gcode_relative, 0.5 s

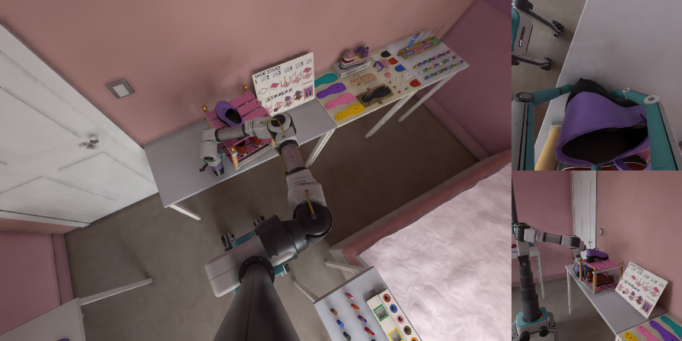R 557 -22 35, 17 -1 -99, 98 -8 17, 75, tips 0 -58 199, 29 17 199, -36 19 199. Base. Camera 36 -31 1162, 32 -16 -93, -44 -90 0

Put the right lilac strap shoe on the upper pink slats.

G91 G1 X2.6 Y3.4 Z59.0 A0.0 B0.0 C0.0 S59.8
M100 (middle) 1.2 0.7 -0.3
